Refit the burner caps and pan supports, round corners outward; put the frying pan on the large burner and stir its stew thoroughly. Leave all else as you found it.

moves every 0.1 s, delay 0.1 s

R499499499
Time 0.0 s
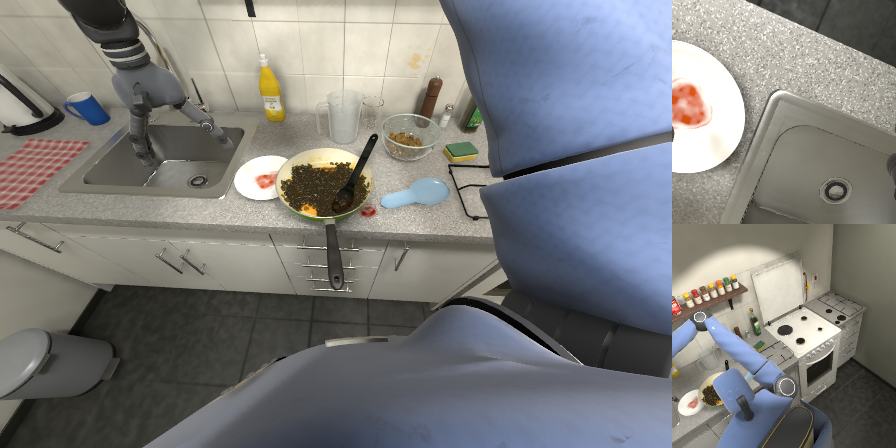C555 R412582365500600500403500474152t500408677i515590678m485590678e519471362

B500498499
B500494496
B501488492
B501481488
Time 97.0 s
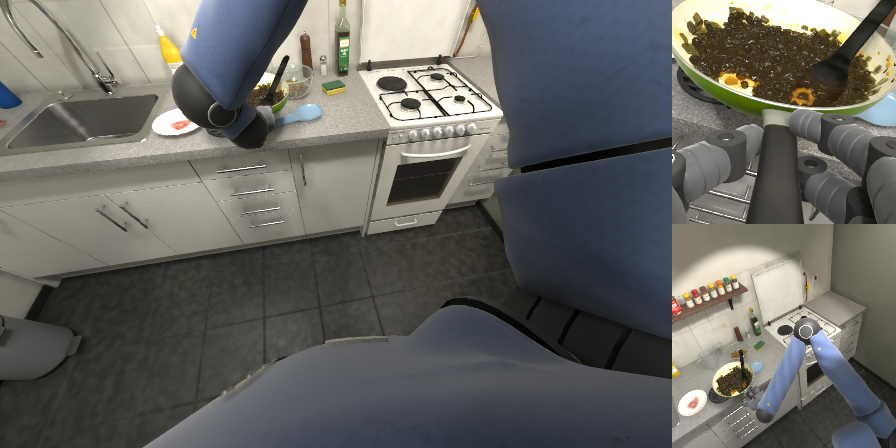C555 R445589406475544586594488533005t500476676i515513679m485494666e528464359

R543497515507504502500e533496509
R543497515e535497509
R544498514507503501500t500503501m500498498e539499510
R543497515507504501500t500505502m500497497e542502509
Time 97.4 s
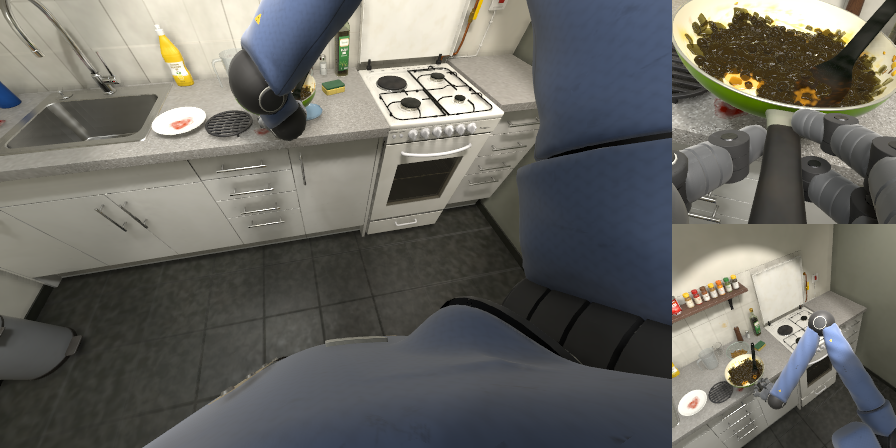C555 R465589413478544587595489530004t500478676i515515679m485495666e548464361

R544498515t500507502m500496496e546504507
R544497515507503502500t500510500m500495495e551505505
R543496515507503502500t500511497m500494494e554508504
R543496515507503502500t500512494e557512502
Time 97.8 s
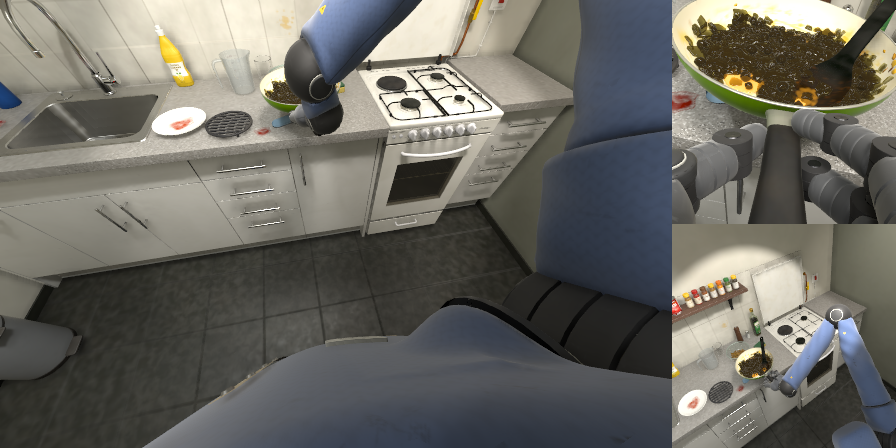C555 R485590420480544587596489527004t500478680i515515679m485496667e572466362

R544497515506503501500e561515499
R544497514506503501500e564519495
R543497514506503502500e566523491
R542496514e567528487
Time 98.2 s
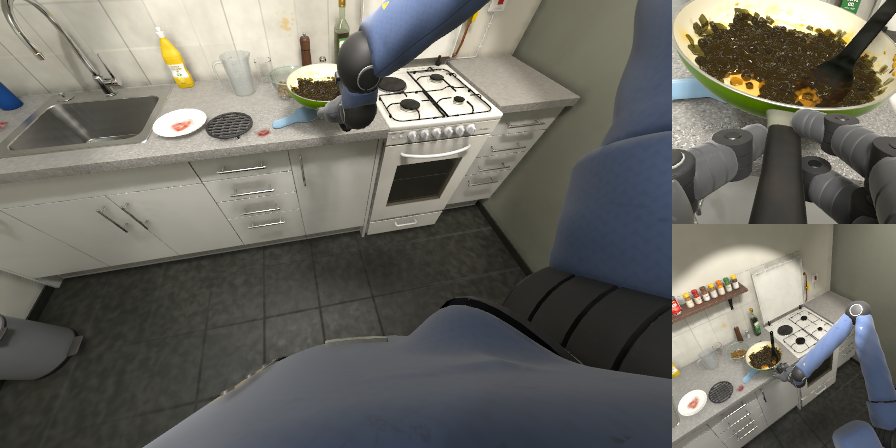C555 R504591427483545588596489524004t500479678i515515679m485496666e599472359

R542495514507502502500e569531483
R541496513507502502500e567534480
R541496513e566537477
R540495513506501501500e563540475
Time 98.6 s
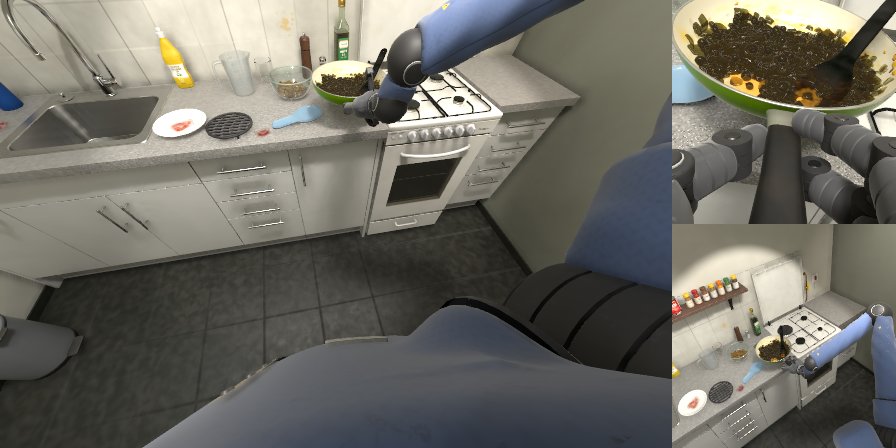C555 R525592435486544589597490520004t500479678i515515679m485496666e625481350

R540495513506501502500e562546472
R540496514507501502500e560550469
R540495514507500502500e555551469
R539495514507500502500e549550467
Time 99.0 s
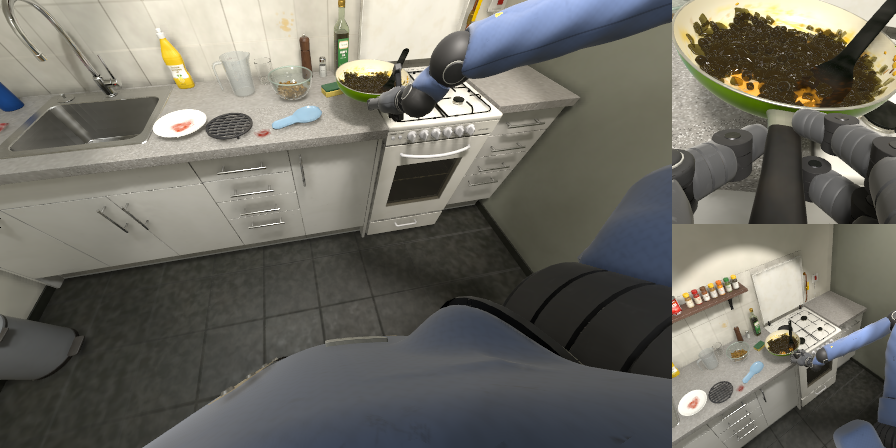C555 R545593442490545589598490516004t500479678i515515679m485496666e649496339

R538495513507500502500e542549466
R537496512507500502500e538555466
R538495513507500502500e538565466
R540494514507500501500e536569467
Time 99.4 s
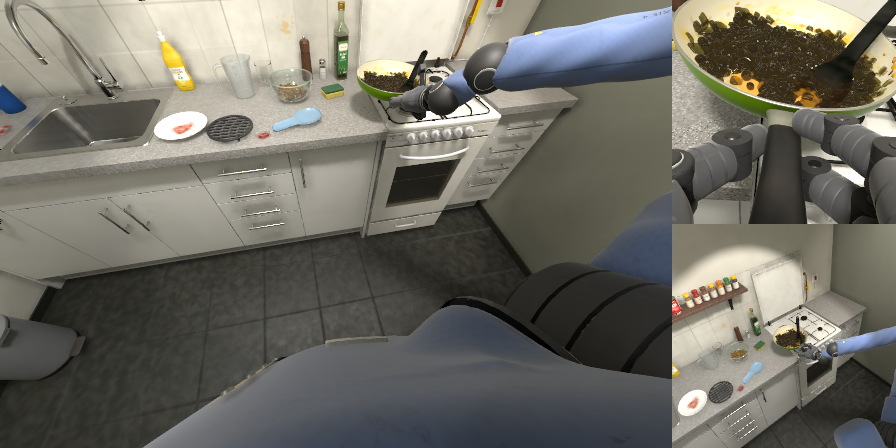C555 R563595448491545589599491514004t500479678i515515679m485496666e666512326

R539497514507501501500e529561472
R535502512e521550478
R525510508507500501500e515539484
R514514505507500501500
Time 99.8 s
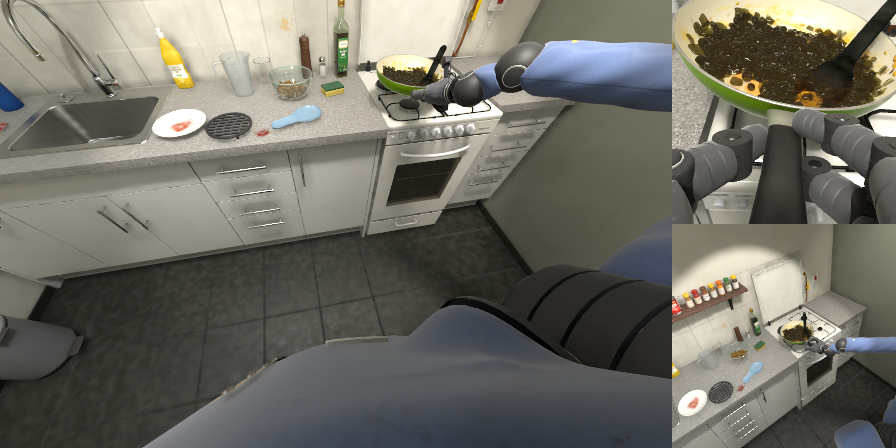C555 R582594455493545589599492512004t500479678i515515679m485496666e677531314

R505514501
R499510498
R496502497e502517499
Re502516499
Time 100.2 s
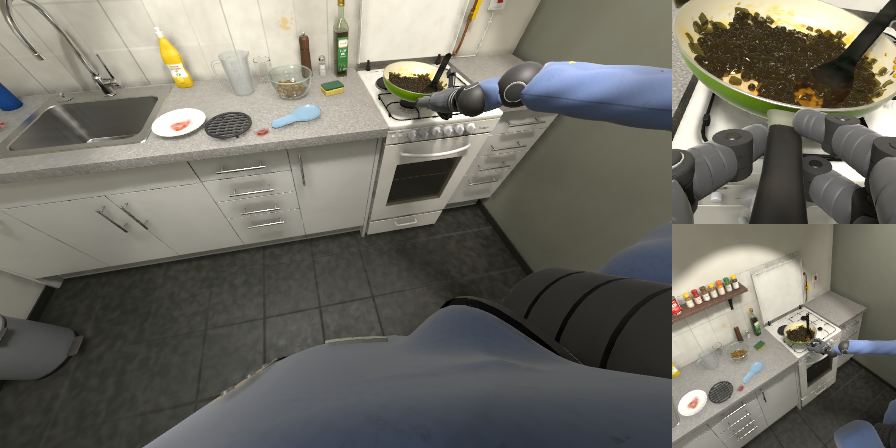C555 R587602457494545589599492511004t500479678i515516679m485496666e679537311

R496495499
Re502515500
hold
hold
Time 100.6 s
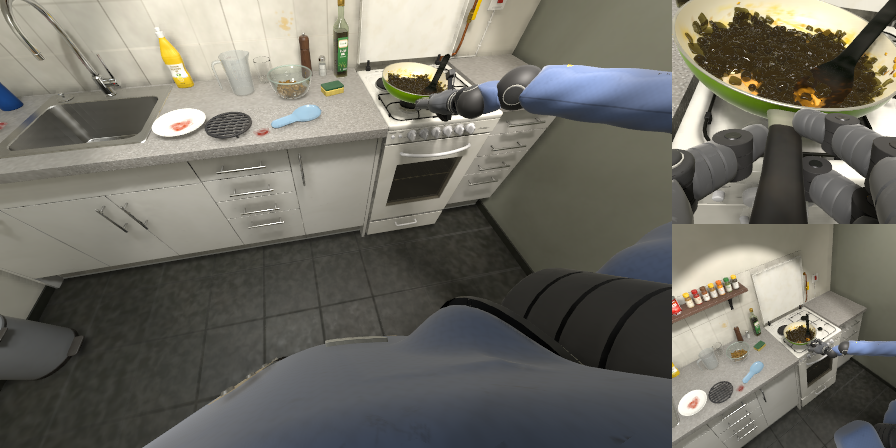C555 R587602457493544589599492511004t500479678i515515679m485496666e679537312

R497494498
hold
hold
hold
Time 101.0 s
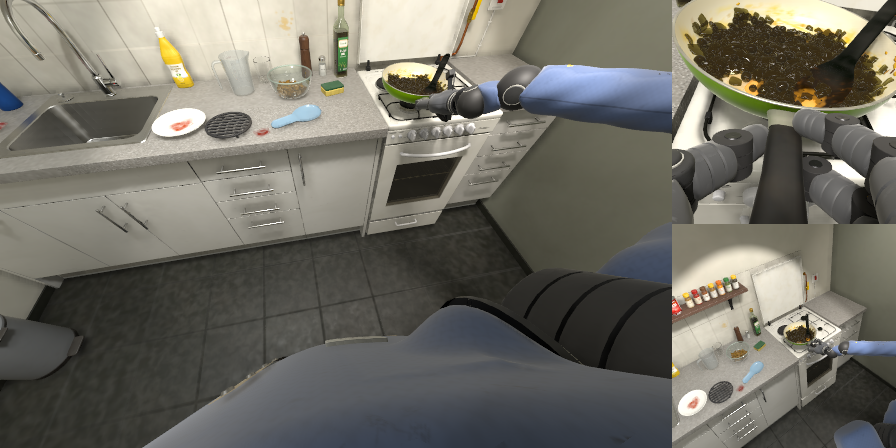C555 R587602457493544589599492512004t500479678i515516679m485496666e679537311

hold
hold
R497495499507499500500
hold
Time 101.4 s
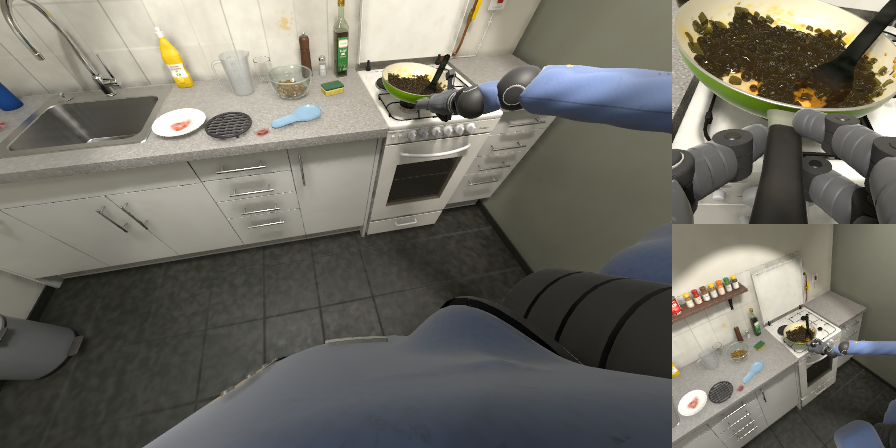C555 R587602457493544589599492512004t500479678i515516679m485496666e679537311

hold
R498494498506500500500
hold
hold
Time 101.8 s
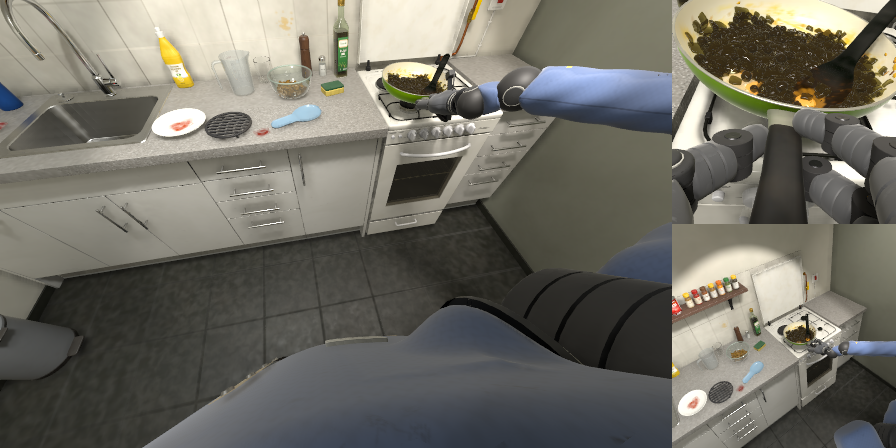C555 R587602457493544589599491512004t500479678i515515679m485496666e679537311

hold
hold
hold
hold
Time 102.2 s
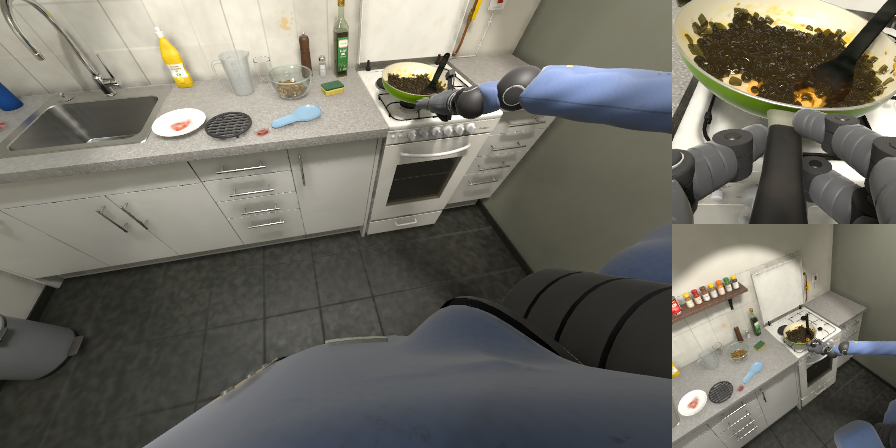C555 R587602457493544589599491512004t500479678i515515679m485496666e679537311

hold
hold
hold
hold
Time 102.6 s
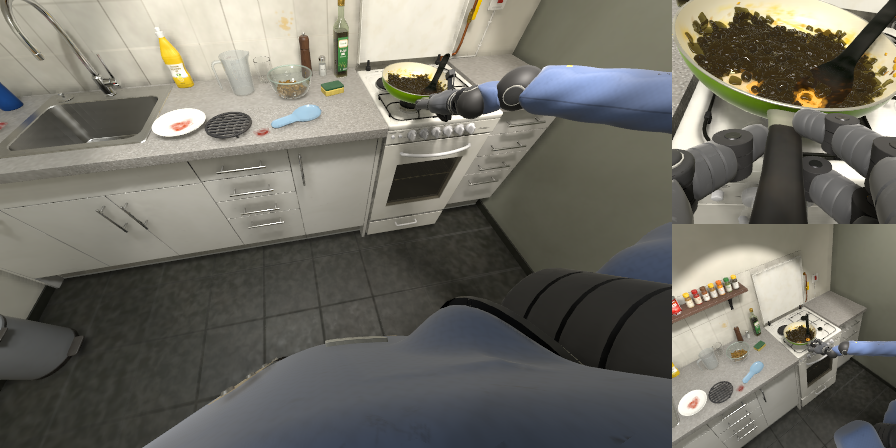C555 R587602457493544589599491512004t500479678i515516679m485496666e679537311

hold
hold
hold
hold
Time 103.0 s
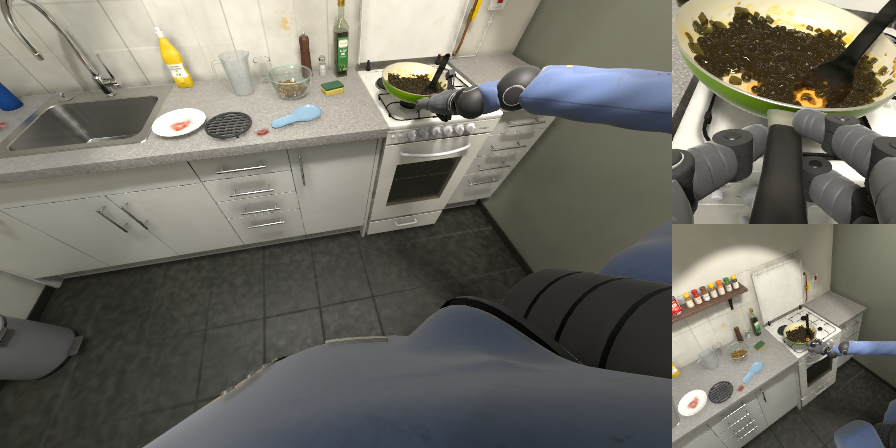C555 R587602457493544589599491512004t500479678i515515679m485496666e679537311

hold
hold
hold
hold
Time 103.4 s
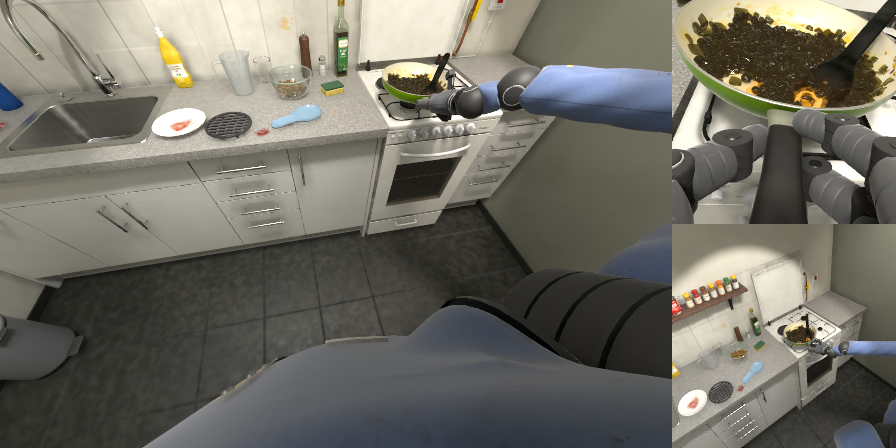C555 R587602457493544589599491512004t500479678i515516679m485496666e679537311

hold
hold
hold
hold
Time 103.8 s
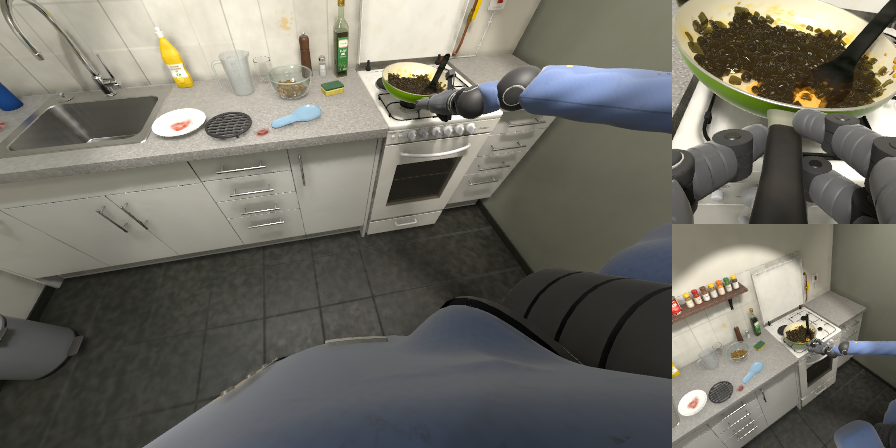C555 R587602457493544589599491512004t500479678i515516679m485496666e679537311

hold
hold
hold
hold
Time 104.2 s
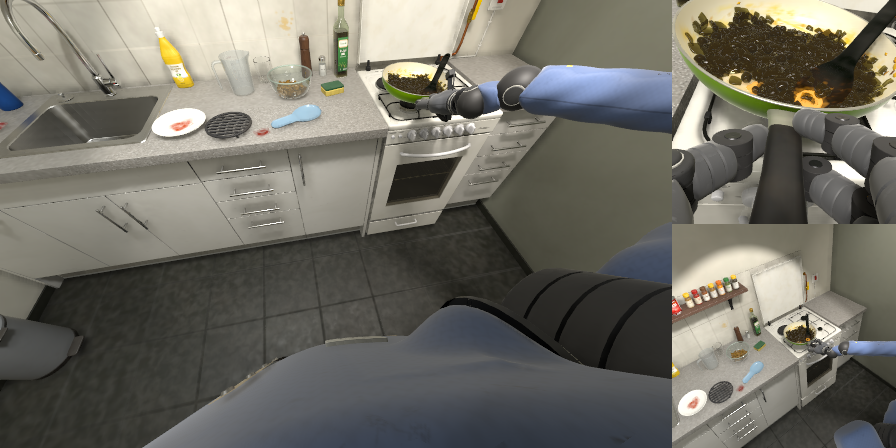C555 R587602457493544589599491512004t500479678i515515679m485496666e679537311

hold
hold
hold
hold
